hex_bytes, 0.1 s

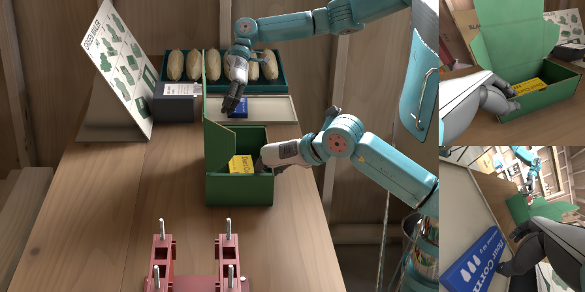R 23 737 1561, -40 89 -21, 8 -19 -98, 63, tips 15 8 124, 21 86 125, 4 86 125. L 117 710 1170, -9 84 54, 100 7 6, 0, tips 16 -41 124, 24 -53 125, 4 -53 125. Base. Camera 772, 0 48 88, 100 0 0

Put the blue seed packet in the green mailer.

7EA8097B980C80483E5438007F37FF800812800800800800800800800800800800FF7800800800800800800800800800800800800
